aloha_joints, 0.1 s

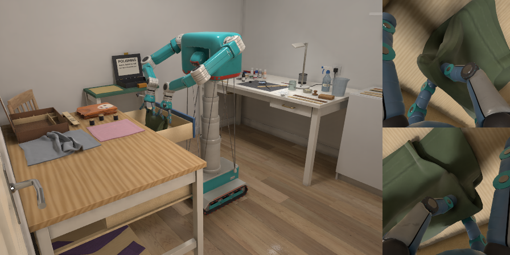R joints 48 43 -77 101 40 -69 -112, 434 -195 771, 28 -1 -96, -95 -14 -28, 4, tips 0 9 118, 83 0 119, 0 26 121, -75 0 122. L joints 64 14 -91 81 -132 68 95, 423 9 767, 27 -2 -96, 96 5 27, 2, tips 0 -1 120, 75 0 122, 0 -16 120, -85 0 118. Torso joints 503. Base. Camera 1364 1566 1383, -56 -75 -35, -79 61 -2
[1.118, 0.247, -1.590, 1.422, -2.302, 1.182, 1.649, 0.01, 0.000, -0.001, 0.120, 0.075, 0.000, 0.122, 0.000, -0.016, 0.120, -0.085, 0.000, 0.118, 0.833, 0.745, -1.344, 1.759, 0.706, -1.206, -1.963, 0.03, 0.000, 0.009, 0.118, 0.083, 0.000, 0.119, 0.000, 0.026, 0.121, -0.075, 0.000, 0.122, 0.503, 0.000, 0.000, 0.000]

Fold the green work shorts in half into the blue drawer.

[1.087, 0.239, -1.606, 1.420, -2.317, 1.169, 1.654, 0.00, 0.000, -0.019, 0.105, 0.076, 0.000, 0.121, 0.000, 0.011, 0.102, -0.085, 0.000, 0.118, 0.803, 0.735, -1.359, 1.756, 0.675, -1.198, -1.939, 0.00, 0.000, 0.024, 0.105, 0.085, 0.000, 0.117, 0.000, -0.003, 0.105, -0.076, 0.000, 0.121, 0.503, 0.000, 0.000, 0.000]
